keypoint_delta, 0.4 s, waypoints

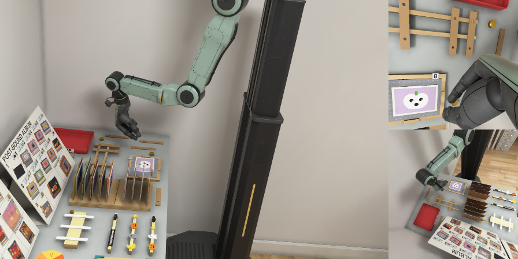R -146 949 1726, 73 61 -30, -43 76 49, 1, tips 19 41 149, 21 71 151, 8 52 89, -13 48 79. Base. Camera 1071, 6 46 89, 99 -12 0

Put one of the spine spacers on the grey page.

R499482470500519545499510538t500500500i501500500m500500500r500500500 B500500500
